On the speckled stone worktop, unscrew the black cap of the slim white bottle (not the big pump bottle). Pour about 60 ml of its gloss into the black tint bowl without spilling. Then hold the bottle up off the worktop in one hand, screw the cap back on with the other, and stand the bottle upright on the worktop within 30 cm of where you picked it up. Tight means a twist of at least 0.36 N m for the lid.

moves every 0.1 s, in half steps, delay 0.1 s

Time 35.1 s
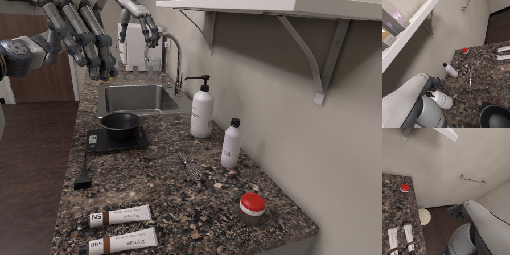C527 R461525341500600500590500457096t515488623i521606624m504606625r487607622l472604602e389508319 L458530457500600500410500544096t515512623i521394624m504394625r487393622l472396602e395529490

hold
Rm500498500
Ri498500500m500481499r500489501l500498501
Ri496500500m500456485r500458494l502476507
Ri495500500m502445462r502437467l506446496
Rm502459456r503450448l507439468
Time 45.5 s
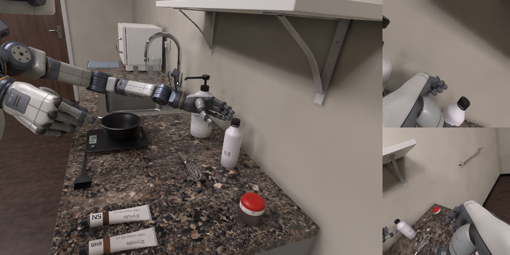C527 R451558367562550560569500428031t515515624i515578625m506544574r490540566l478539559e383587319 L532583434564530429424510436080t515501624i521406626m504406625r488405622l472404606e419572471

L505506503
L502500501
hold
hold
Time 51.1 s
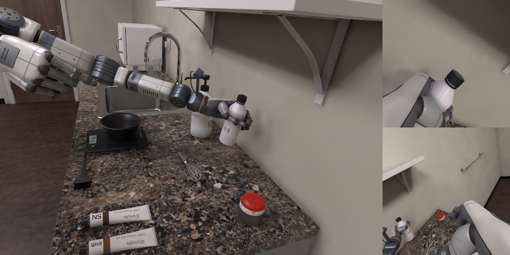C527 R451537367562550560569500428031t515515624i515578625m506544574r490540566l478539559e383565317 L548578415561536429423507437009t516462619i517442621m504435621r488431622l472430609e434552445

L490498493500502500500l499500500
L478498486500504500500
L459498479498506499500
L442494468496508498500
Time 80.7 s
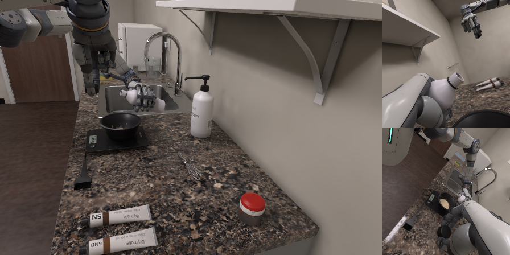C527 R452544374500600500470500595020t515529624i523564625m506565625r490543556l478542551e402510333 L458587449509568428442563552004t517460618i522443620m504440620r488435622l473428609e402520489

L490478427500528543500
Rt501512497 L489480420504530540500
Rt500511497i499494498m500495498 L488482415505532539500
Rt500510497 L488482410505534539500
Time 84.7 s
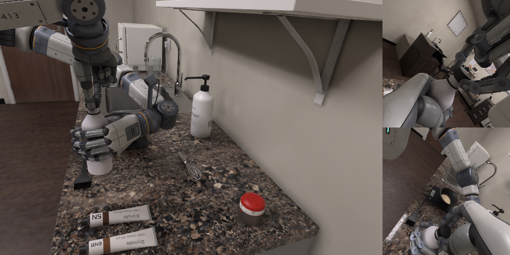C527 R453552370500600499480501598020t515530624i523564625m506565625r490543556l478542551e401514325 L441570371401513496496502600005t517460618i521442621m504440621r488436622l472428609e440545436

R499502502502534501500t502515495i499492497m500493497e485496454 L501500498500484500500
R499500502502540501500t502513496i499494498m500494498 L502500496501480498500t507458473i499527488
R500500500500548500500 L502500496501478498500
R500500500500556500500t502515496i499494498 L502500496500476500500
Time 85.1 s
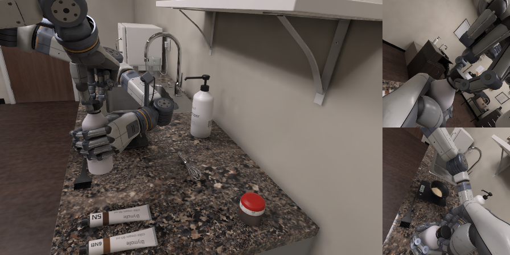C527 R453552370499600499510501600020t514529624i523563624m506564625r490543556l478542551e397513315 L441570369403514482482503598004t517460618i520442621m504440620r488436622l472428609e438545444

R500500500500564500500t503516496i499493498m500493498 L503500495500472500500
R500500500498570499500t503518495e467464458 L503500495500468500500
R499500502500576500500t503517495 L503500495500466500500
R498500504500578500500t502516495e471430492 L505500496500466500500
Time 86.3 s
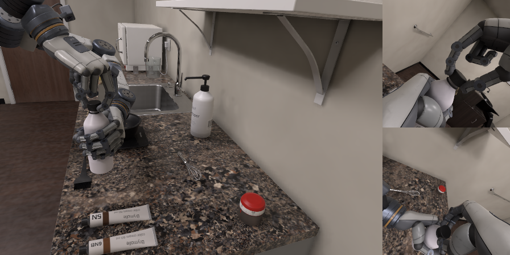C527 R453552371499600500598501480020t515529624i524564625m506565625r490543556l478542551e387482324 L445570363441513420420503560004t517460618i520442621m504440620r488436622l472429609e424544470

R501502503501584498500t502514496m500493498e546552542 L507502495500464500500
R501500503501574498500t502516496i499492498e540554541 L506502496500466500500
R499500502500562500500t503519494i499490497m500491496e531548536 L504502497500474500500
R497500501500544500500t503521493i498489497m500489496e521536529 L501502498500482500500
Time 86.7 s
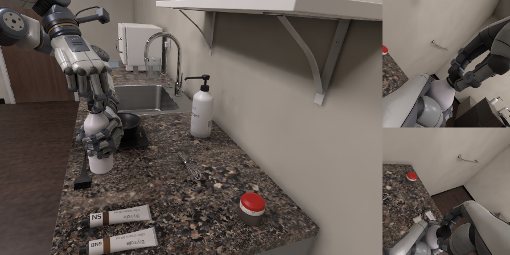C527 R453552372500600501570500429020t515530624i524564625m506565626r490543556l478542551e396491333 L448570362463513408407502537004t517460618i520442621m504440620r488436622l472429609e416550474

R500500500502530501500t503521493 L501502498500486500500t506459474l501504500
R500500500502516501500t503519494i498490497m500490497
Rt503516495i499492497m500492497
Re503506499
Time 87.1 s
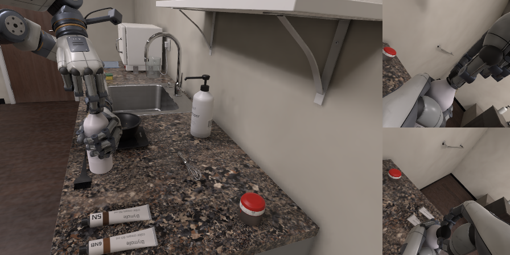C527 R453553372500600501555501416020t515530624i523564625m507564626r490543556l478542551e399497338 L448570362471513405404502529004t517460618i520442621m504440620r488436622l472429609e411556474

Rt502515496m500493497
Rt502514496i499493498
L500500500
Rt501507498i499497499m500497499
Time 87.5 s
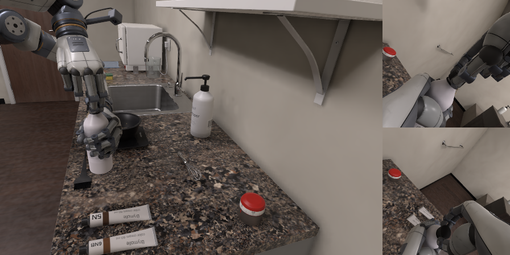C527 R453553372500600501555501416020t515529624i523564625m507565625r490543556l478542551e399497338 L448570362471513405405502530004t517460618i520442621m504440620r488436622l472429609e411556474

Rt500499500i500501500m500501500
Rt500498500i500502500m500502500
Rt500496500i500504500m500504500
Rt500494500i500506500m500506500r500499502l500499502
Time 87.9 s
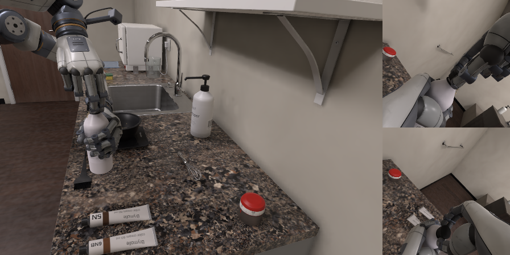C527 R453552372500600501555501417025t515527624i523567625m507567626r490543556l478542551e399497338 L448570362471513405405502530004t517460618i520442621m504440620r488436622l472429609e411556474

Rt500495500r500499504l500499503
Ri500502501r500497505l501498506
Rt500499500r500499506l500499504
R500496500l500500502
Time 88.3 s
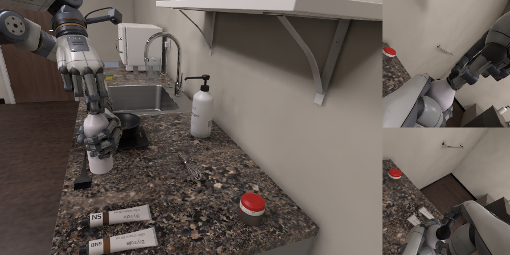C527 R453552372500600501555501417035t515522624i524571625m507572626r490540560l479540555e399497338 L448570362471513405404502530004t517460618i520442621m504440620r488436622l472429609e411556474

R500492500m500499500r500500504l500500502e504504502
R500484500r500500502e504508497
R500474500r500500502e501502498
R500472500l500500502
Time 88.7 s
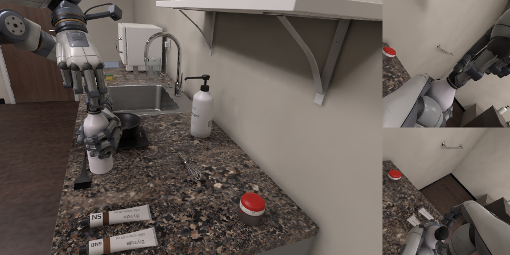C527 R453549372500600501555501417034t515522624i523571626m507571626r490540565l478540558e399498337 L448570362471513405405502530004t517460618i520442621m504440620r488436622l472429609e411556474

R500476500i500501500
R500486500l501500501
Rl501499501
hold
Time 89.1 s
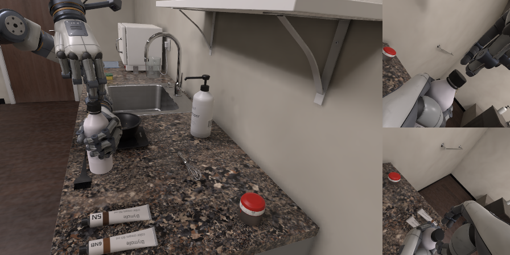C527 R453545372500600501555501417035t515522624i524572626m507571626r490540566l479540559e399497337 L448570362471513405405502530004t517460618i520442621m504440620r488436622l472429609e411556474

hold
hold
Rt500496501i500506501m499495497
Rt500485502i497517502m498482485 Lt505459474i499527488l500504500
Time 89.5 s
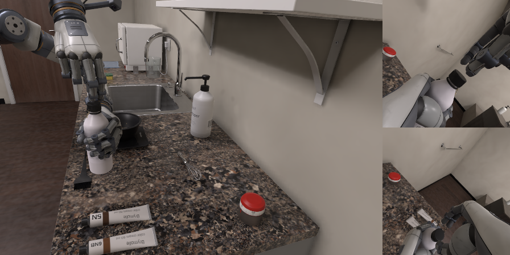C527 R453545372500600501555501417035t515522624i524572626m507571626r490540566l479539560e399497337 L448570362471513405405502530004t517460618i520442621m504440620r488436622l472429609e411556474

Rt500474501i495527500m499474467
Rt500472498i492526497m501479460
Rt500480497i494516496m501493470
Rm501500483
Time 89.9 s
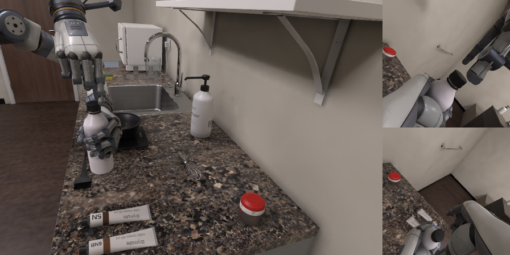C527 R453545372500600501555501417064t515494625i517602625m506543587r490540566l479539560e399497337 L448570362471513405405502530004t516460618i521443621m504440620r488436622l472428609e411556474

Rm500500492
hold
Rm500499498
Rt500512502i500494502
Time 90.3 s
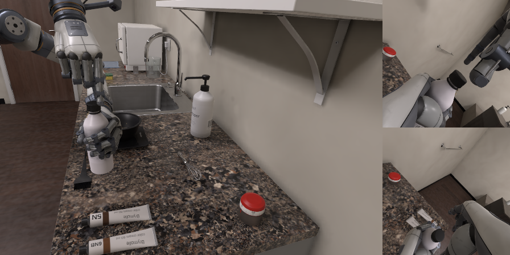C527 R453545372500600501555501417072t515488623i515605624m506544575r490540566l479539560e399497337 L448570362471513405405502530004t516460618i521443621m504440620r488436622l472428609e411556474

R498498499503496499500t500517502i500489502 L500500500500502500500
R499498497507488499500t500515501i500488501 L498500499500506500500
R500500496517478498500t500510500i500489500 L496498498500512500500
R500500496524468497500t500510499i500491499 L497498501500516500500
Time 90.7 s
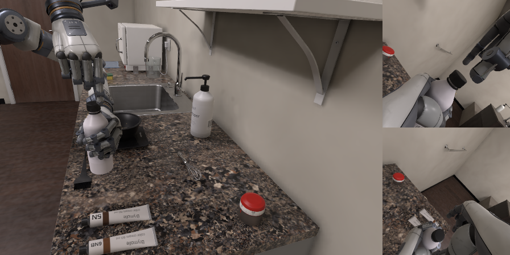C527 R453545372501600508563505422047t515505625i515591626m506544574r490540566l479539560e398497331 L448570362466513407406502534004t516460618i521443621m504440620r488436622l472428609e413553474

R499498493530462495500t500506500i500489500 L499500502500518500500
R499498493534458495500t500505500i500490500 L498500504500520500500
R500500491534456495500t500504500i500495500 L496498503503522499500
R502500492534456495500t500503500i500497500 L496498503503524499500
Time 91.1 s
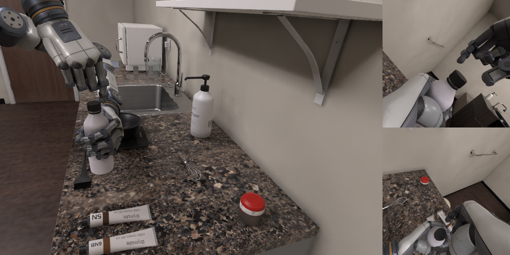C527 R453545371499596529581517445035t515512625i515580626m506544574r490540566l479539560e395501317 L447570362454513412411502546004t516460618i521443621m504440620r488436622l472428609e419547473

R501500494534456495500t500503500 L496500503500524500500
R501500494534454495500t500504500i500493500m500500499l500500499 L496500503500524500500
R501500494534454495500t501515498i502483497m500500497r500500498l500500498 L496500503500522500500
R503502495536454496500t500499500i500501500m500500501r500500501l500501500 L496498503500522500500
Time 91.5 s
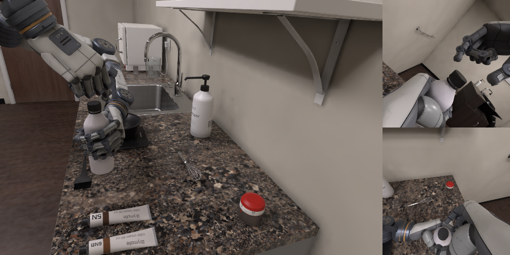C527 R452545371489586550595524481027t515517624i515575625m506544574r490540566l479539559e390512303 L445570363439513422421502562004t516460618i521443621m504440620r488436622l472428609e424543471

R503504495534456495500t499496500m500500501r500500501l500500501e489556483 L496498503500522500500t507459474l498505500
R503506495534456495500 L496500503500524500500
R503506495534454495500t500497500 L496500503500524500500
R504510497534454495500 L496498503500522500500
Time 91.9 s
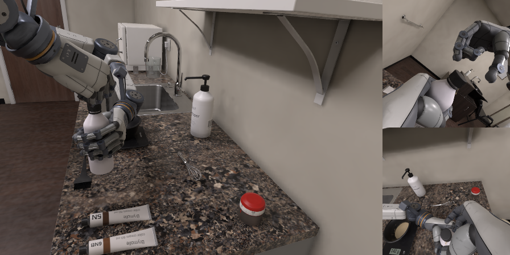C527 R452545370472571565596520519030t515516624i515578625m506543574r490540566l478539560e388525299 L444570364426513434434502575004t516460618i521443621m504440620r488436622l472428609e427542466

R503516499532456494500 L498500504500522500500
R502518501530458493500 L496500503501522498500
R502518501528464494500 L496498503501518498500
R502518501522472496500 L498498504500514500500
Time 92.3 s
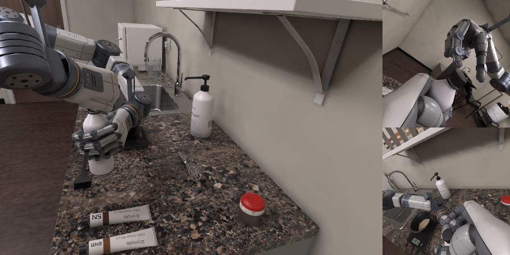C527 R452547370453556568585507553030t515515624i515578625m506543574r490540566l478539560e392536306 L443570366416514447447502585004t516460618i521443621m504440620r488436622l472428609e431543461

R502514501514482498500 L499500502500510500500
R500508500508488497500
R500504500 L500500500500502500500
L500498500
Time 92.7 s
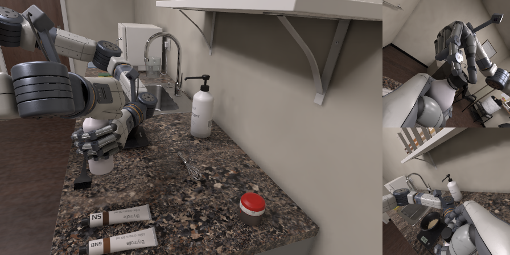C527 R452550370445550567577500564030t515515624i515578625m506543574r490540566l478539560e396538314 L442570366413513453452502588004t516460618i521443621m504440620r488436622l472428609e433543458

hold
hold
R503506499t500506500i500495500
R503514499
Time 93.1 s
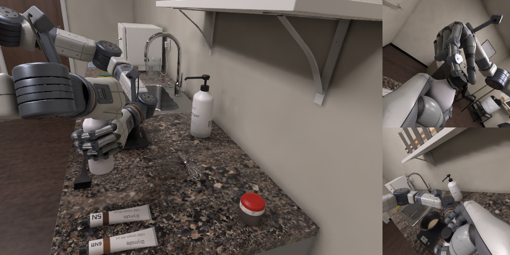C527 R453550370445550567577500564029t515516624i515577626m506543574r490540566l478539560e396538315 L442570366413513453452502588004t516460618i521443621m504440620r488436622l472428609e433543458

R496520507i500495500
R490522515t500504500i500495500
R488518514t500504500i500495500 L500500500
R494510508i500495500
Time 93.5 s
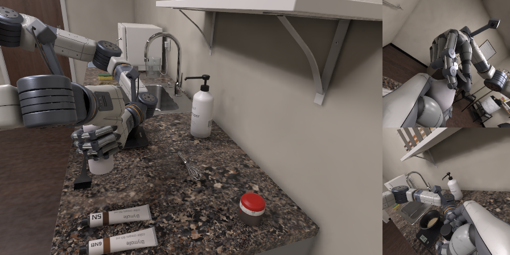C527 R451554372445550567577500564020t515522624i515571626m506543574r490540566l478539560e395540314 L442570366413513453452502588004t516460618i521443621m504440620r488436622l472428609e433543458

Rt500504500i500495500
Rt500504500i500495500
Rt500504500i500494500
Rt500504500i500494500
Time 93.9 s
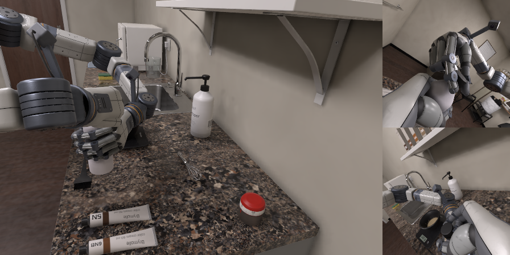C527 R451555373445550567577500564012t515527624i516564626m506543573r490540566l478539560e395541314 L442570366413513452452502588004t516460618i521443621m504440620r488436622l472428609e433543458

Rt500504500i500494500
Rt500504500i500499500
R497502501t500504500 Lt508459474i498527488l499505500
Rt500504500
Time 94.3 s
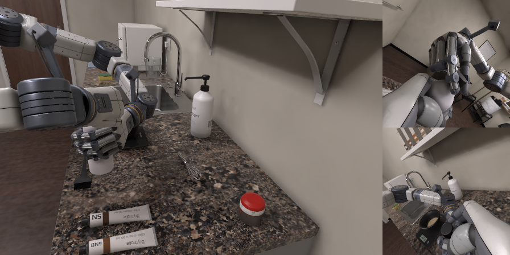C527 R451555373445550567577500564006t515531624i515562626m506543573r490540566l478539560e395541314 L442570366413513452452503588004t516460618i521443621m504440620r488436622l472428609e433543458

Rt500505500
R499500502t500503500
R499500502500502500500t502522491i504475490m500500499r500500498l500500498 L503498499500496500500
R499500502500506500500t505541476i509456474m500500497r500500497l501500497 L504498497500490500500
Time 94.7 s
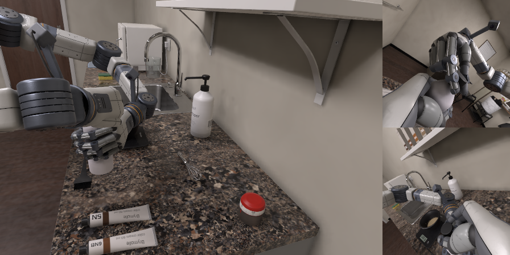C527 R451555373445550567577500563004t515534625i515562626m506544573r490540566l478539560e395541314 L442570366413513452452503588004t516460618i521443621m504440620r488436622l472428609e433543458

R497502501500510500500t509552459i514449457m500500497r500500497 L504500497502480501500
R498500499500512500500i512453460m500500497r500500497l501501497 L504502497502470501500
R498500499500516500500t507549462i511456463m500500498r500500497 L504502497500466500500
R501498498500520500500t506546464m500499499r500500497l501501498e476508468 L505502498500466500500
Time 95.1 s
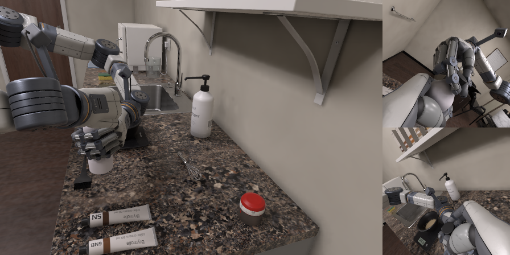C527 R450556374451550571582500557000t519541622i517555622m506548566r490540562l479540556e391545309 L444570364425513435435503576004t517460618i521443621m504440620r488436622l472428609e428542465

R502498496500522500500m500498500r500500497l500500498 L506502496500464500500
R501498498499524502500 L504502497500462500500
R501498498499528502500t506545465m500498500r500501497l500500498 L504502497500464500500
R502498496500528500500 L505504498500464500500
